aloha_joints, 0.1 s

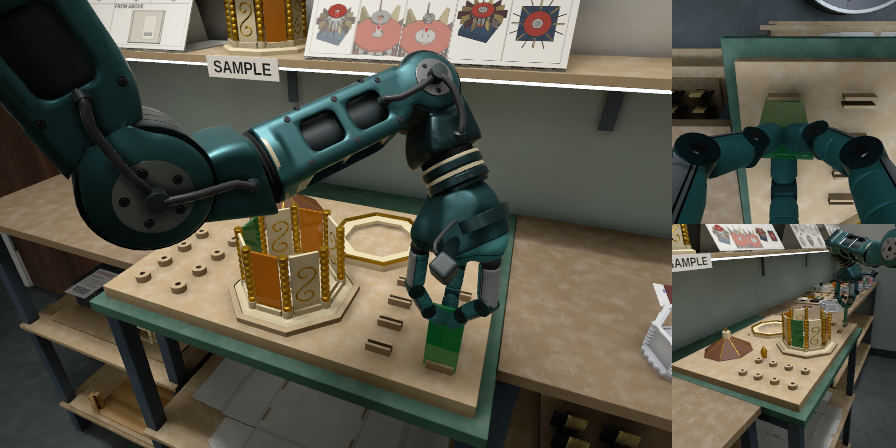R joints 59 13 90 -40 -97 -103, 214 -362 916, 0 0 -100, 80 60 0, 3, tips 0 -9 152, 7 4 152, -11 6 153. Torso joints 811. Base. Camera -156 -240 1242, 87 1 -49, 0 -100 -1
[1.031, 0.226, 1.578, -0.702, -1.688, -1.797, 0.02, 0.000, -0.009, 0.152, 0.007, 0.004, 0.152, -0.011, 0.006, 0.153, 0.811, 0.000, 0.000, 0.000]

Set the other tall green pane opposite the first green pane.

[1.031, 0.228, 1.590, -0.703, -1.699, -1.806, 0.00, 0.000, -0.005, 0.149, -0.001, 0.000, 0.148, -0.001, 0.001, 0.148, 0.811, 0.000, 0.000, 0.000]
